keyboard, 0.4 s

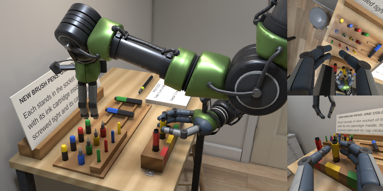R 63 507 774, -99 1 -17, -17 -1 99, 23, tips 0 -20 145, 12 20 146, -12 20 146. L -124 413 699, 0 100 0, -1 0 100, 18, tips 0 18 146, 12 -17 147, -12 -17 147. Base. Camera 585, 0 47 88, 100 -1 0

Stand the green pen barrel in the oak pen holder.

R> a14 r45 w30 k1 e3 l11 x2 thumb 0 2 0 index 0 -1 0 middle 0 -2 0
